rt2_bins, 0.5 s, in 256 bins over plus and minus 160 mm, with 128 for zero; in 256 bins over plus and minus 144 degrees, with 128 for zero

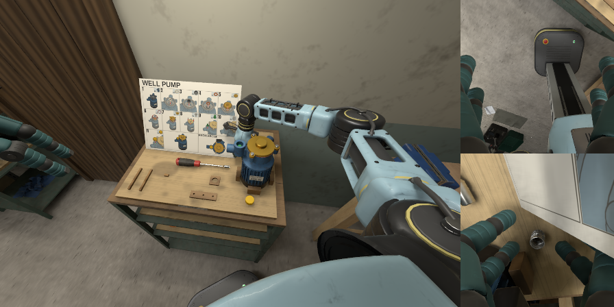R 541 -274 852, -3 8 -100, 68 -73 -8, 38, tips 19 -27 131, 19 27 131, -19 27 131, -19 -27 131. L 362 196 1205, 0 0 -100, 0 -100 0, 112, tips 19 66 131, 19 -66 131, -19 -66 131, -19 66 131. Base. Head -24 49. Camera 125 -32 1391, 60 -27 -75, -41 -91 0

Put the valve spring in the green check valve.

0 128 128 122 128 128 128 167 128 128 128 128 128 128 128 126 128 128 130 128 128 128 128 128 128 128 0 128 128 128 128 128 128 128 128 128 128 128 128 128 128 128 128 128
